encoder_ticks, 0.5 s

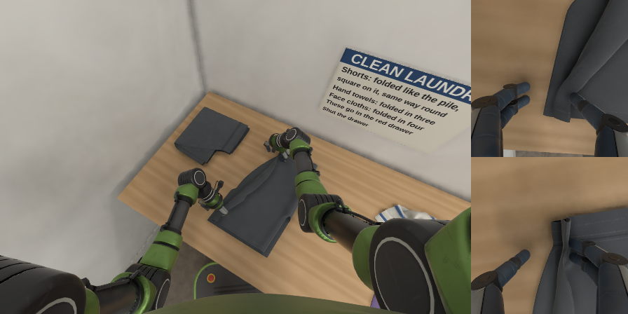R joints 7 20 55 39 -52 101, 634 -249 827, 11 -8 -99, -64 -77 -1, 60, tips 0 -39 145, 12 38 147, -12 38 146. L joints -17 -1 83 38 -95 71, 389 58 826, 0 0 -100, -57 -82 0, 60, tips 0 39 145, 12 -38 147, -12 -38 147. Torso joints 771. Base. Head -5 60. Camera 100 -6 1760, 50 -4 -87, -9 -100 0
2133,2278,2671,2488,1460,3198,60,0,-39,145,12,38,147,-12,38,146,1856,2033,2992,2478,971,2856,60,0,39,145,12,-38,147,-12,-38,147,771,0,0,2048,1992,2731

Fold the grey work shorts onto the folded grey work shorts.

2114,2274,2676,2481,1470,3217,60,0,-40,145,12,38,147,-12,38,146,1869,2048,2976,2475,964,2845,60,0,39,146,12,-38,147,-12,-38,147,771,0,0,2048,1993,2730
